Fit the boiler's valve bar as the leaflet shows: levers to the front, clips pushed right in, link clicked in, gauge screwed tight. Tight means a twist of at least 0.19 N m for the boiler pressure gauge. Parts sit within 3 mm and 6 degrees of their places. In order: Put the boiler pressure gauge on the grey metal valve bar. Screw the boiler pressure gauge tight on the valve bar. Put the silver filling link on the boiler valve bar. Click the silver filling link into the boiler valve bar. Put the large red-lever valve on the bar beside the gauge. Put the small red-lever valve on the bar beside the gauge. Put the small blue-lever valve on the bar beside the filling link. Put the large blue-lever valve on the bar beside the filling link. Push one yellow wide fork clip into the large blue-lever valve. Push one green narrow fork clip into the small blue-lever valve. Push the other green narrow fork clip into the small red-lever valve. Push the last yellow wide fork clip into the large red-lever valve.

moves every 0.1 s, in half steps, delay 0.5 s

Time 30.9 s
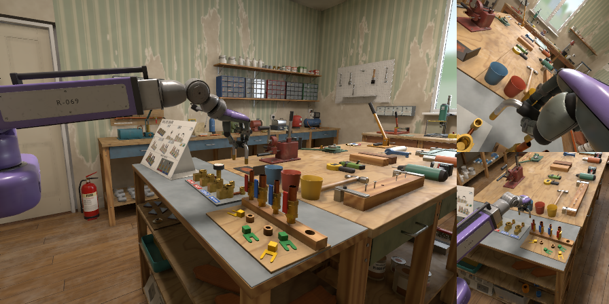C510 R510533451523596514584473547016t515531621i523562622m507562622r492529564l483531556e453497421

R496516509
hold
hold
hold
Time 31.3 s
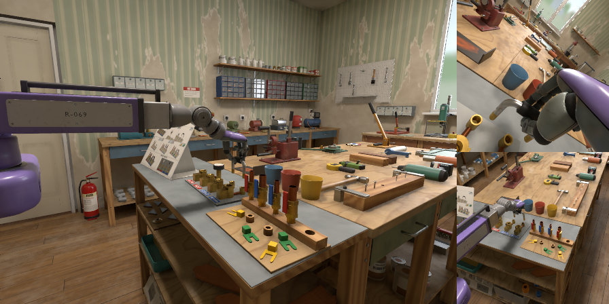C510 R509553468523596515584473546016t515531621i523562622m507562622r492529564l483531556e454512434

hold
R501498496
hold
R499498496
hold
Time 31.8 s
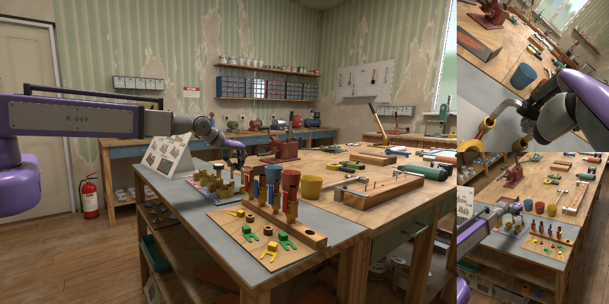C510 R509556471523596515584472547016t515531621i523562622m507562622r492529564l483531556e453514435

hold
hold
R500510500498502499500
R500524500
R500532500498502499500
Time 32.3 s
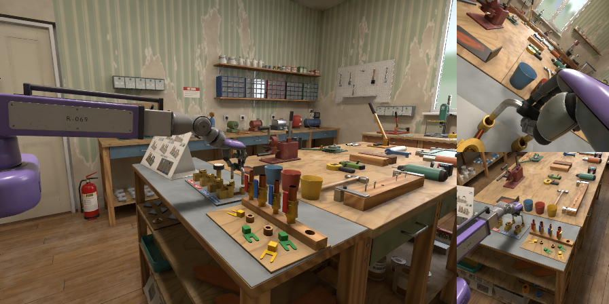C510 R509556470523596515584472547016t515531621i523562622m507562622r492529564l483531556e453514435

R499532498
R499518498
R499506498
hold
hold
